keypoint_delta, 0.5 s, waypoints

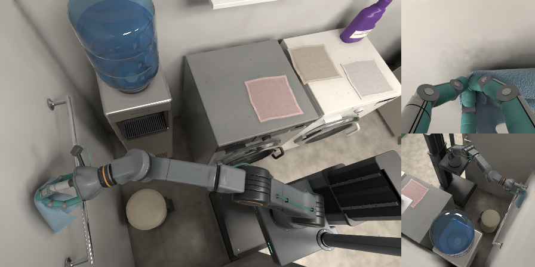R -335 648 68, -94 9 -32, 8 100 3, 0, tips 0 -7 147, 7 4 148, -7 5 147. Camera 1057, 10 92 37, 99 -11 0

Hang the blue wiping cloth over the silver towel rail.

R502583500492472500509562506t500532477i462479463m537479464
